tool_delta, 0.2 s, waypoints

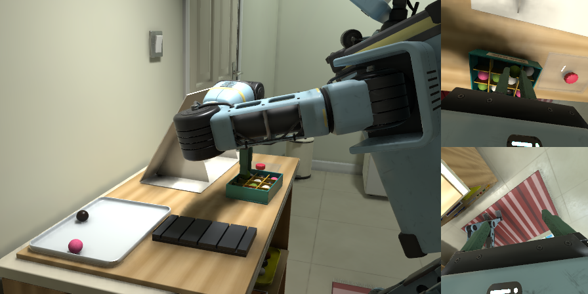R 471 208 1482, 1 100 0, 63 -1 78, 110. L 78 355 1058, 1 100 0, 40 0 92, 21. Base. Camera 423, 1 27 96, 100 -2 0

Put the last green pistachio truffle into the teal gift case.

R500500500 L500500511500500500497 B500500500
